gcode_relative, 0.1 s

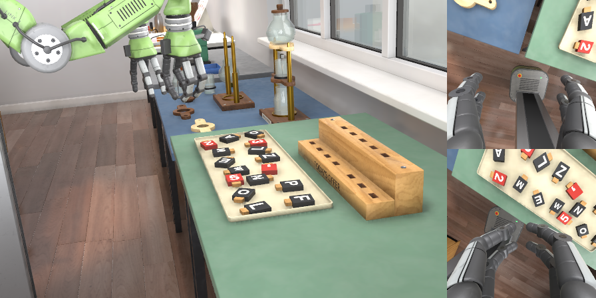R 353 -172 193, 3 10 -99, 39 -92 -8, 15, tips 18 -16 146, 18 16 147, -18 15 146, -18 -15 146. L 346 169 147, 6 -5 -100, 10 -99 5, 126, tips 18 74 147, 18 -74 147, -18 -74 147, -18 74 147. Base. Camera -14 -1406 460, 33 89 -31, 93 -36 -8

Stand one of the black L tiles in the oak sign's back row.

T1 G91 G1 X7.9 Y8.2 Z-12.2 A2.9 B-0.3 C1.5 S15.8
